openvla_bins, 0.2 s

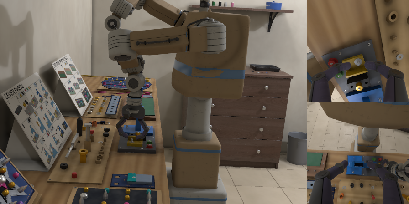R -57 -124 1643, 46 85 24, 3 26 -97, 47, tips 0 -32 146, 0 32 146. L -86 148 1546, -8 96 27, -96 -14 23, 29, tips 0 23 130, 0 -23 130. Base. Camera 562, 5 -97 -24

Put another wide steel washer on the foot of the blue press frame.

128 128 128 128 128 128 97 128 128 128 128 128 128 120 127 106 126 149 132 59 128 128 128 128 128 128 128 128 128
